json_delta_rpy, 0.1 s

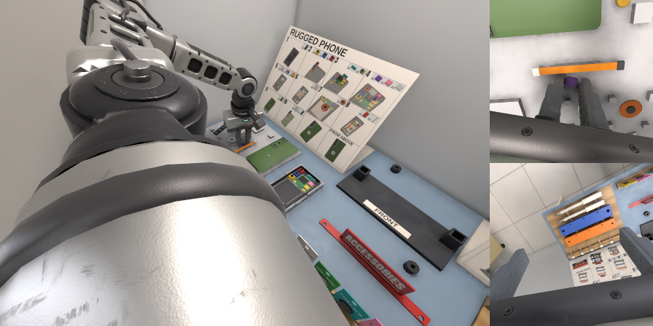R 273 -297 521, 0 0 -100, 0 100 0, 110. L 272 545 19, 0 0 -100, -100 9 0, 19. Base. Head 66 49. Camera 71 71 505, 26 60 -76, 92 -40 0

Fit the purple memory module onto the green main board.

{"left": {"grip": 0.05}}
